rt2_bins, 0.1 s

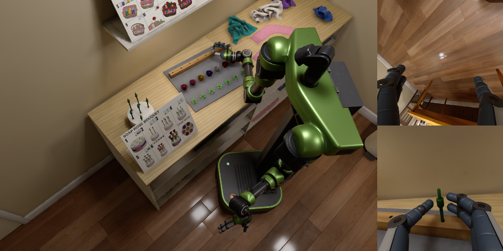R 237 -775 915, 63 -77 -10, -77 -64 0, 25, tips 0 -21 146, 12 20 146, -12 20 147. L 281 427 805, 33 34 -88, -94 6 -33, 126, tips 0 75 145, 12 -74 147, -12 -74 147. Base. Camera 546 596 2367, -4 -46 -88, -100 8 1

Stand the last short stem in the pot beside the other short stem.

0 128 128 128 128 128 128 217 128 132 128 128 124 128 128 125 128 128 128 128 128 128 128 0 128 128 128 128 128 128 128 128 128 128 128 128
